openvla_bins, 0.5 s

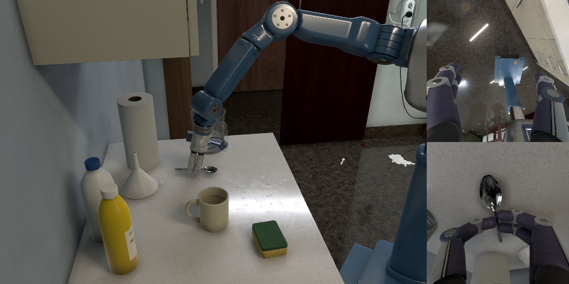R -54 90 1248, -15 84 52, -21 49 -85, 0, tips 0 -10 129, 12 7 131, -12 7 131. L 617 16 591, 3 87 50, -82 -26 51, 126, tips 0 75 145, 12 -74 147, -12 -74 147. Camera 707, -3 -87 -49

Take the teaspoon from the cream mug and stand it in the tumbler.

161 130 124 127 128 126 0 128 128 128 128 128 128 128 128 128 128 128 128 128 128 128 255 128 128 128 128 128 128 128 128 128
